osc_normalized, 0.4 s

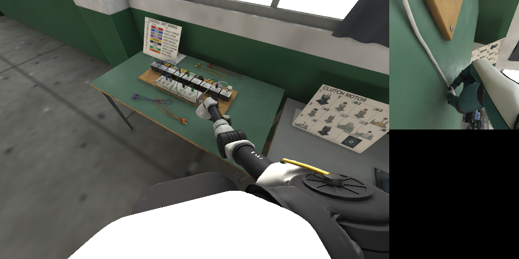R 459 -320 13, -62 -31 -72, 44 -90 1, 1, tips 15 36 123, 16 60 125, 7 45 63, -10 42 56, -22 42 51. Base. Head -12 57. Camera 64 -18 736, 52 -11 -85, -21 -98 0

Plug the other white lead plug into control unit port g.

[0.006, -0.005, 0.018, -0.008, -0.002, -0.001, 1.00, 0.000, 0.000, 0.000, 0.000, 0.000, 0.000, 0.000, 0.000, 0.000, 0.000, 0.000, 0.000, 0.000, 0.000, 0.000, 0.000, 0.000, 0.000, 0.000, 0.000]
